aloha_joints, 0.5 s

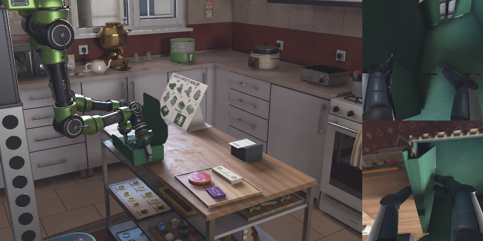R joints -17 -3 95 -39 -94 -73, 452 -175 827, 18 4 -98, -3 100 3, 28, tips 0 -15 146, 12 31 147, -12 29 147. L joints 2 8 67 45 -99 -33, 499 44 833, 36 -83 -43, -86 -12 -49, 61, tips 0 36 145, 12 -45 147, -12 -39 147. Torso joints 699. Base. Camera -244 -1893 1631, 43 84 -32, 89 -46 0
[0.041, 0.147, 1.171, 0.787, -1.720, -0.580, 0.48, 0.000, 0.036, 0.145, 0.012, -0.045, 0.147, -0.012, -0.039, 0.147, -0.301, -0.051, 1.661, -0.680, -1.645, -1.278, 0.22, 0.000, -0.015, 0.146, 0.012, 0.031, 0.147, -0.012, 0.029, 0.147, 0.699, 0.000, 0.000, 0.000]

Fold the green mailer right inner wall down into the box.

[0.037, 0.142, 1.170, 0.776, -1.706, -0.581, 0.51, 0.000, 0.041, 0.146, 0.012, -0.040, 0.147, -0.012, -0.038, 0.147, -0.299, -0.049, 1.660, -0.680, -1.644, -1.280, 0.00, 0.000, 0.008, 0.134, 0.012, 0.011, 0.141, -0.012, 0.009, 0.141, 0.699, 0.000, 0.000, 0.000]
